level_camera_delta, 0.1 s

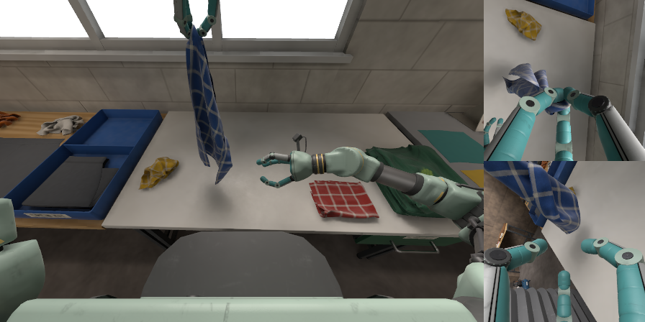R 73 423 336, -90 38 20, 38 92 0, 50, tips 0 -33 147, 29 16 146, -29 16 146. L -111 75 443, -33 84 43, -49 -54 69, 0, tips 0 5 148, 4 -4 148, -8 -6 149. Base. Head 0 49. Camera 1430, 0 75 66, 100 0 0

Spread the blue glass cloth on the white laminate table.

R492497492510499498499t500499500i500500500m499500500 L495499499500485499529t500476485i474517478m529519478 B500500500
